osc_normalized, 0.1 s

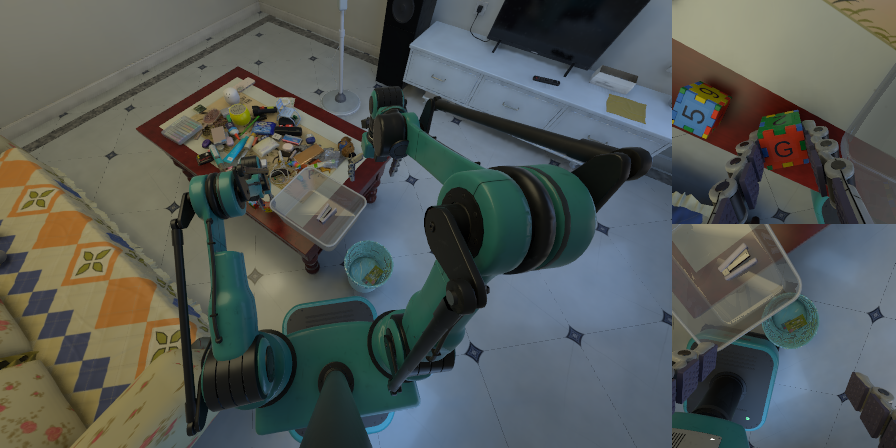R 515 -192 378, 0 0 -100, 0 -100 0, 116. L 670 217 53, -4 0 -100, -6 -100 0, 35. Camera 39 -9 988, 46 -7 -88, -14 -99 0

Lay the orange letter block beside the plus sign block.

[0.000, 0.000, 0.000, 0.000, 0.000, 0.000, -1.00, -0.026, 0.039, 0.000, 0.002, 0.010, -0.218, 0.55]
